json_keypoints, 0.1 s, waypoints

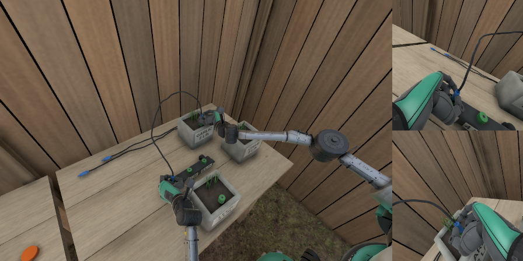R 832 -43 169, 82 39 -42, 43 -90 0, 5, tips 22 33 104, 18 62 108, 6 45 62, -10 43 56, -22 42 51. L 684 205 62, 55 -65 -53, -77 -64 -1, 0, tips 19 -38 104, 19 -59 108, 6 -45 62, -10 -43 56, -22 -42 50. Base. Camera 341 398 722, 54 -47 -70, -61 -79 5
{"right": {"points": [733.1, -89.1, 220.1, 826.2, -31.5, 169.4, 836.9, -54.2, 169.4], "thumb": [22.2, 33.4, 104.3], "index": [18.2, 61.9, 108.3], "middle": [6.2, 45.2, 62.2], "ring": [-9.9, 42.5, 56.0], "little": [-21.8, 41.5, 50.8]}, "left": {"points": [618.0, 282.8, 126.4, 675.9, 198.9, 62.2, 691.2, 211.7, 62.4], "thumb": [19.1, -37.6, 104.2], "index": [18.7, -58.7, 107.8], "middle": [6.4, -45.0, 62.2], "ring": [-9.9, -43.0, 55.8], "little": [-21.9, -41.9, 50.3]}, "base": [0.0, 0.0, 0.000]}

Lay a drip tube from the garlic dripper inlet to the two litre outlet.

{"right": {"points": [730.1, -90.8, 221.8, 826.9, -31.5, 180.9, 837.5, -54.0, 181.0], "thumb": [22.4, 33.1, 104.1], "index": [18.2, 62.2, 108.1], "middle": [6.2, 44.2, 64.2], "ring": [-9.9, 41.5, 57.0], "little": [-21.8, 40.6, 51.8]}, "left": {"points": [617.2, 284.5, 121.8, 675.3, 200.2, 58.5, 690.8, 213.2, 58.5], "thumb": [22.0, -59.6, 90.1], "index": [23.9, -34.4, 89.3], "middle": [6.4, -44.3, 62.3], "ring": [-10.0, -43.2, 55.7], "little": [-21.4, -41.5, 49.9]}, "base": [-0.4, 0.3, 0.000]}
